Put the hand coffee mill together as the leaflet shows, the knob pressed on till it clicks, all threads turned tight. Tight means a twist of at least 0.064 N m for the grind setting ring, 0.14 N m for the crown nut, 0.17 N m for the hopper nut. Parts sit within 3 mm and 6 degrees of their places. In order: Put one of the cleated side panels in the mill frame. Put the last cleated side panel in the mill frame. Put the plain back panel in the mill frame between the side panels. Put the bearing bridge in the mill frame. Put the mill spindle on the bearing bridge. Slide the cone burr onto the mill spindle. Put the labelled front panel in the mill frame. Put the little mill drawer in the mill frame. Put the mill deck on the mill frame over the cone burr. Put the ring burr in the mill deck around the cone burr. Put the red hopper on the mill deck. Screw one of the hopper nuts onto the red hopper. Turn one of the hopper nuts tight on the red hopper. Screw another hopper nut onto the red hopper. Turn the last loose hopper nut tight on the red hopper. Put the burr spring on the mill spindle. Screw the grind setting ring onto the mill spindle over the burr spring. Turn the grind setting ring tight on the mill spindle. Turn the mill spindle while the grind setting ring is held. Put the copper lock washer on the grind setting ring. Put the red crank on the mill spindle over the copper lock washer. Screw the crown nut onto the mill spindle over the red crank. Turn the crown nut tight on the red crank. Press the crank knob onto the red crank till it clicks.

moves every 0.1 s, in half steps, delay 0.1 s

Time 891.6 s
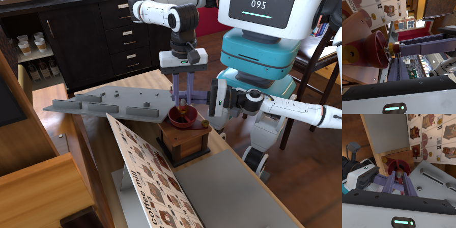C542 R506616393500600501401500489027e472562459 L497619407401501514499400500004e635618373

hold
hold
hold
R500502500500520500500
R500502500500558500500
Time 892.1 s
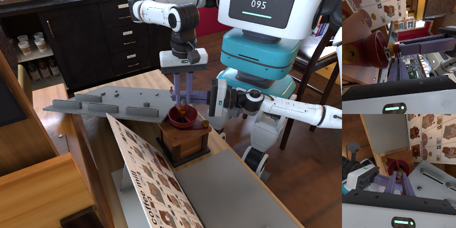C542 R506616393500600500400500492020e472562459 L497619407401500514500400500004e635618373

R500504500500562500500
R501504501500536500500
hold
hold
R500504500501540499500
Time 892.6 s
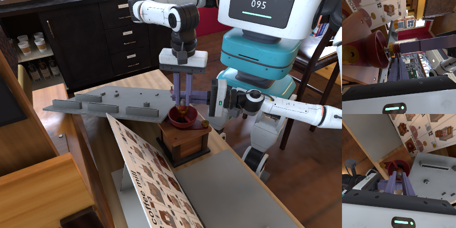C542 R506616393500600500403500523020e472562459 L497619407401501515500400500004e635618373

R500504500501574499500
R500504500500554500500
hold
R500502500500504500500
hold
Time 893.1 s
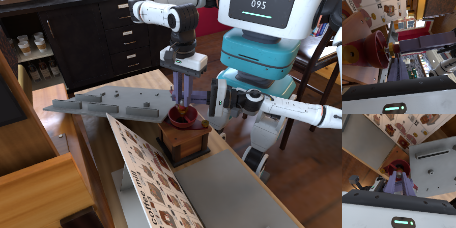C542 R506616393500600500417500556020e472562459 L497619407401501514499400500004e635618373

hold
R500502500500500500510
R500502500500500500507
hold
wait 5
R500498500
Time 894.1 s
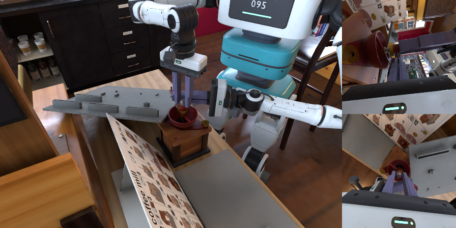C542 R506617393501600500417500556027e472562459 L497619407401501514499400500004e635618373

R500484500
R499466501500498500500
R493456502499492501500e497464506
R483458501496484502511e495454512
R470474503494476500500e488472522
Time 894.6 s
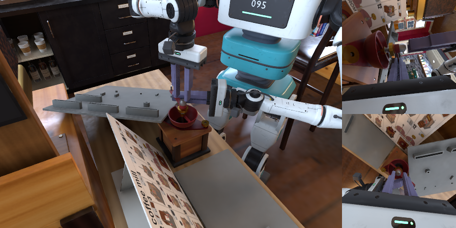C542 R504609393500600499415500552027e472558459 L497619407401501514499400500004e635618373

R459490503494468500500
R456498504493464502500
R456500504492464503500
R455500505492464503500
R455502505493464505500
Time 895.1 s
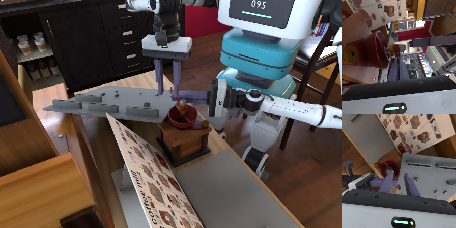C542 R493607394500600493403501523038e468555467 L497619407401501514499400500004e635618373

R456504504493462505500
R456504504492462506500
R453504504492464506500
R455504505493464507500
R456504504493464507500
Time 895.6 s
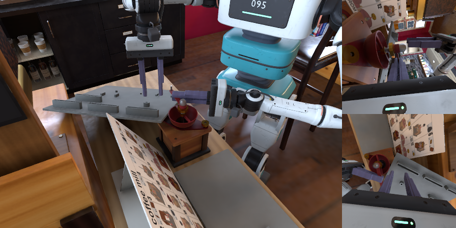C542 R480608395499599485401497488038e464557476 L497619407401501514499400500004e635618373

R456504504493464507500
R455504505493466507500
R456504504492464509500
R455504502492464509500
R453504504493466510500
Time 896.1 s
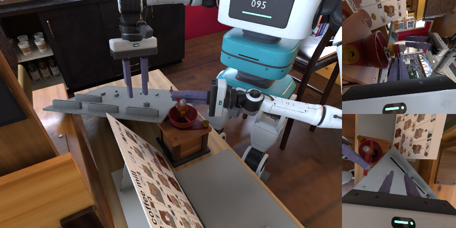C542 R468609396498597478412488455038e462559483 L497619407401501514499400500004e635618373

R455504505493464510500
R456504504493464510500
R456504504493466510500
R456504504494466513500
R455504505494466513500
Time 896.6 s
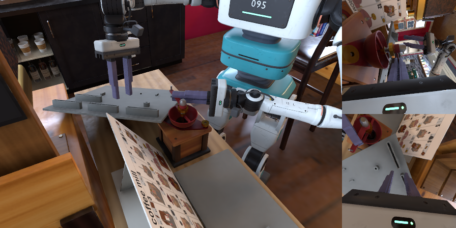C542 R456610397497596471433476430038e460561490 L497619407401501514499400500004e635618373

R456504504494464513500
R456506504494464513500
R456508504494466513500
R459510503494470513500
R463514505495474512500
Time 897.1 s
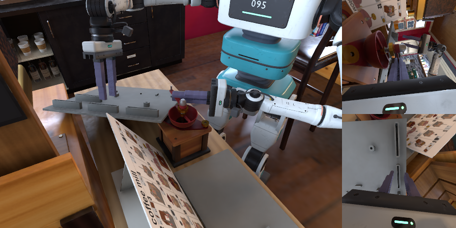C542 R443612398496593464463465414038e460563495 L497619407401501514499400500004e635618373

R475518504496482510500
R489518501497488506500
R496512502
hold
R500500500
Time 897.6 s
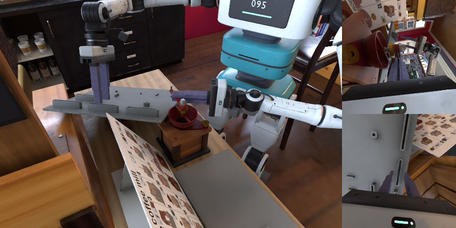C542 R438616399496592461477461411038e460565497 L497619407401501514499400500004e635618373

hold
hold
R498510496
R500522492500500503500
R499528489
R499528489
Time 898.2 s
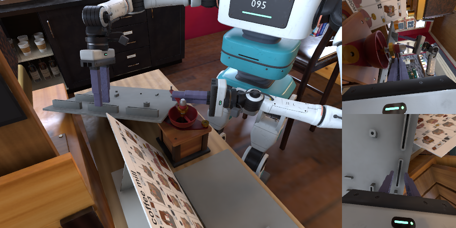C542 R438619397495592461477461411038e460566496 L497619407401501514499400500004e635618373

R498524490
R500518492
hold
R500502500
R500500500500500500462
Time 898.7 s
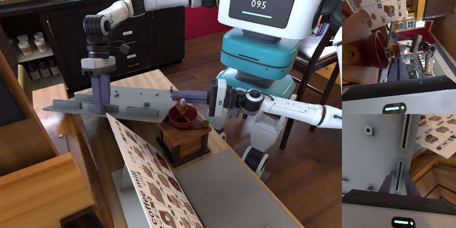C542 R438624395495592461477461411038e460568494 L497619407401501514499400500004e635618373

R500500500
hold
hold
hold
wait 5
R499494504499502501500
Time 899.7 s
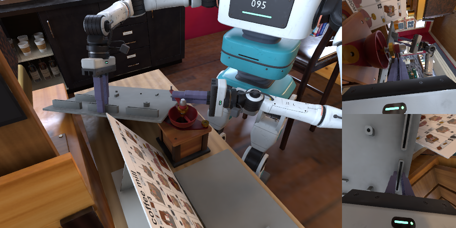C542 R438624395495592461477461411017e460568494 L497619407401501514499400500004e635618373

R495490509497502503500
R494488513497504503500
R494488516497504503500
R495486517497504503500
R493486520496504502500
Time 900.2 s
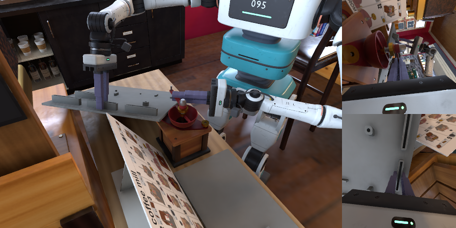C542 R437622398490590458476457413017e460568499 L497619407401501514499400500004e635618373

R494484522496504502500
R495486520496504502500
R490490520499506501500
R483496522500508500500
R480498522500510500500
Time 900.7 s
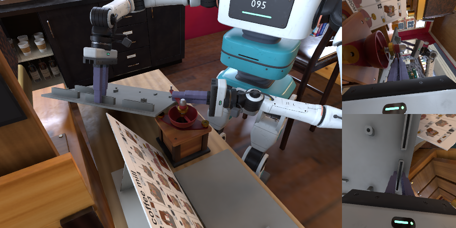C542 R434620403486589456473454415017e460567506 L497619407401501514499400500004e635618373

R481496521500510500500
R481496521500510500500
R480496522500510500500
R480498522500510500500
R481494524501512501500
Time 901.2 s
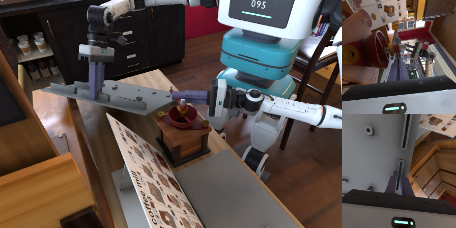C542 R429620409483589457467454418017e460567510 L497619407401501514499400500004e635618373

R483494522501510501500
R484494521500510500500
R485496519501510499500
R487496518501510499500
R490496518501510499500
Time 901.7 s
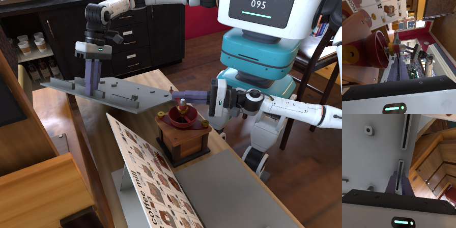C542 R424620414480589459461454420017e461567513 L497619407401501514499400500004e635618373

R490496518501510499500
R492496515501508499500
R494496513501508499500e500492506
R498496509e500492503
Re500498500
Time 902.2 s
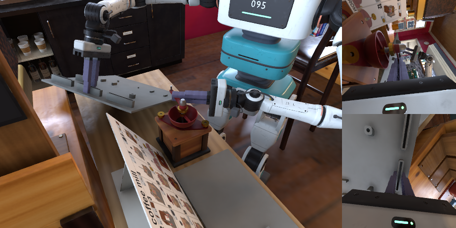C542 R421620418477589460457454422017e461566515 L497619407401501514499400500004e635618373

hold
hold
R499496504501504499500
R496498507501506499500
R493500510503510497500
R492500512503510497500
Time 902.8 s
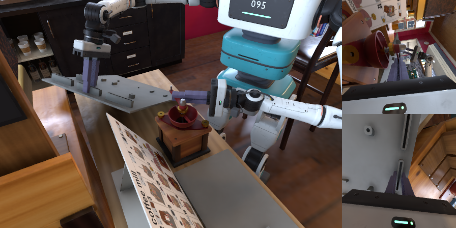C542 R420621419477589461456455423017e461566516 L497619407401501514499400500004e635618373

R491500513503512497500
R491500513503512497500
R491500516503512497500
R492500517503512497500
R491500519503514497500
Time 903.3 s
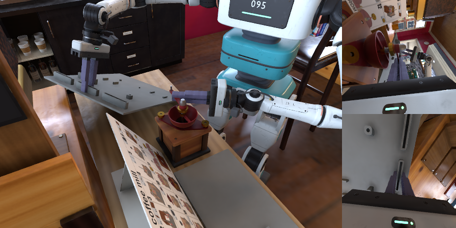C542 R417622422474590464449456426017e461566516 L497619407401501514499400500004e635618373

R491500519501514496500
R491500519501514496500
R493502520501514496500
R494502522501516496500
R495502520501514496500
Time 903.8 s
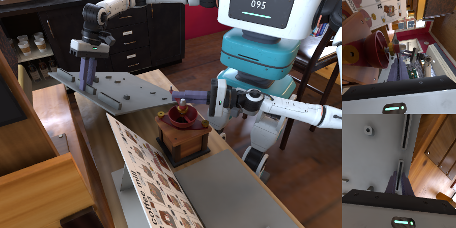C542 R414623427472591468441458431017e462566518 L497619407401501514499400500004e635618373

R497502521501514496500
R495504523501516496500
R497504519501516496500
R498506514501516496500
R501506511503516494500
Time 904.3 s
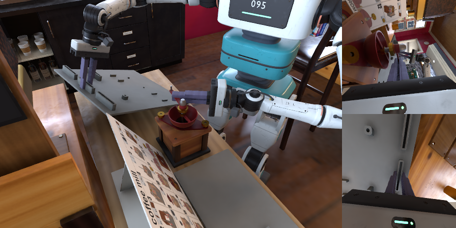C542 R412626433470591473433459438017e462566520 L497619407401501514499400500004e635618373

R502506513503514494500
R502506513501514496500
R504506514501516496500
R503506511501514496500
R505506513501514496500
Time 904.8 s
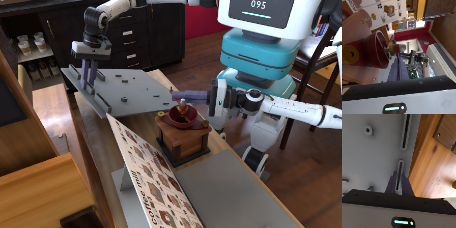C542 R412629436469593479425463445017e462567520 L497619407401501514499400500004e635618373

R505506513500512494500
R505504513500514494500
R506504511500512494500
R506504511500512494500
R508502510500512494500
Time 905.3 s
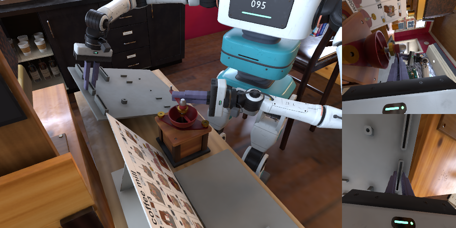C542 R413631439469594484420465452017e462567520 L497619407401501514499400500004e635618373

R508502510497510494500
R506502508497510494500
R506502505497508494500
R506498503497506494500
R504496501
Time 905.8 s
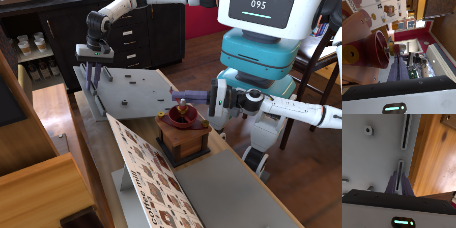C542 R414633442470594486416467457017e462567521 L497619407401501514499400500004e635618373

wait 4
R504494501
hold
hold
hold
R503502497500504494500
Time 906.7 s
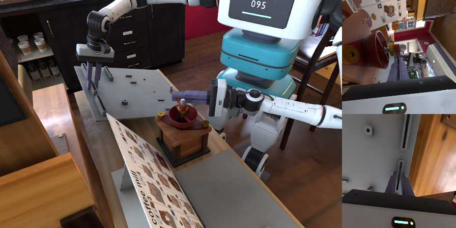C542 R414633442470594486416467458017e462567521 L497619407401501514499400500004e635618373

R501512496500504492500
R498518496501504490500
R497520494501504490500
R495522493501504490500
R497524492501504490500e494500473
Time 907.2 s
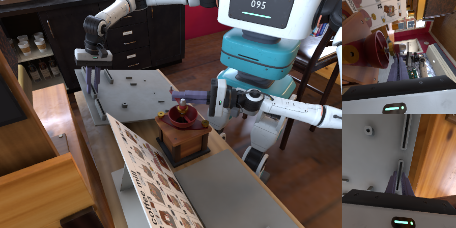C542 R413638441475596488414472457017e462569517 L497619407401501514499400500004e635618373

R497526492502504489500
R495526493502504489500
R498528496502502489500
R497526497502502489500
R497526497502504489500
